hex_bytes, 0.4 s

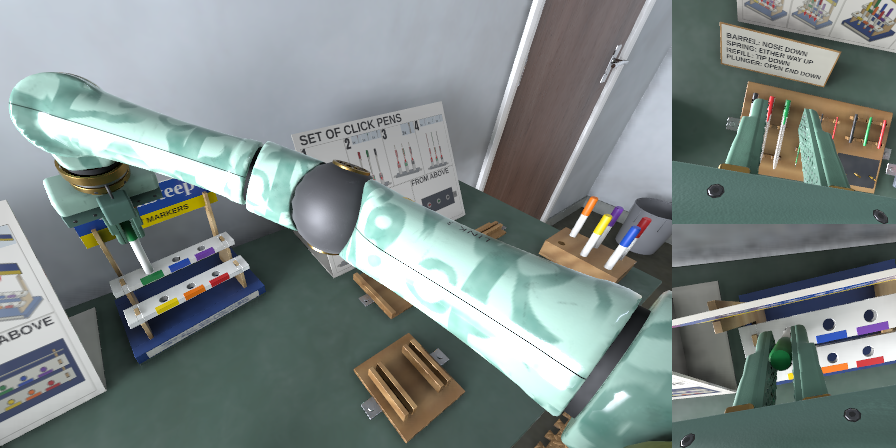R -318 295 377, -22 94 26, 76 0 65, 13. L -529 241 -89, -23 91 35, 83 0 55, 26. Base. Head -33 37. Camera 484, 0 60 80, 100 0 0

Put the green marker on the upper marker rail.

7257F7A31800800800FFD800800800800800800C31800800800800800
